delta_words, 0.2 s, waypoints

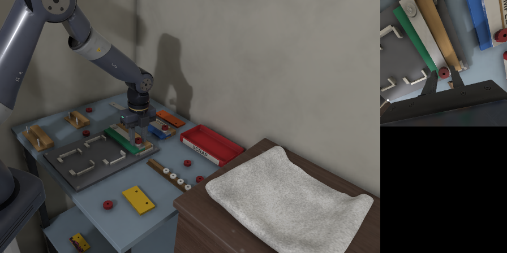R -118 595 829, 0 100 0, 79 0 61, 33. Camera 652, 6 53 84, 99 -10 0

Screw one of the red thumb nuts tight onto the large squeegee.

R right 0 ccw 24
